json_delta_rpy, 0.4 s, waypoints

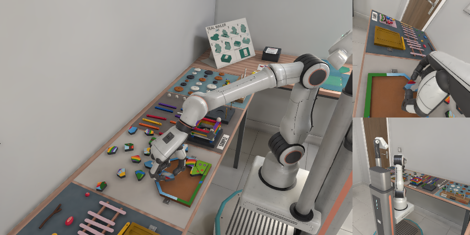R 429 376 44, -4 7 -100, 55 84 4, 18, tips 25 39 155, 25 92 157, 9 64 89, -15 61 79, -31 59 72. Camera 87 960 787, 38 -73 -57, -89 -46 -1

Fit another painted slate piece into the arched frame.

{"arm": {"position": {"x": 1.8, "y": -73.6, "z": 0.3}, "rotation": {"roll": 0.3, "pitch": 0.2, "yaw": 27.0}, "grip": 0.02, "thumb": {"thumb_x": 0.0, "thumb_y": 11.6, "thumb_z": -4.3}, "index": {"index_x": 1.7, "index_y": -10.9, "index_z": -4.6}, "middle": {"middle_x": 0.0, "middle_y": 0.1, "middle_z": 0.0}, "ring": {"ring_x": -0.4, "ring_y": 0.5, "ring_z": -0.4}, "little": {"little_x": 1.1, "little_y": -0.8, "little_z": 0.8}}}
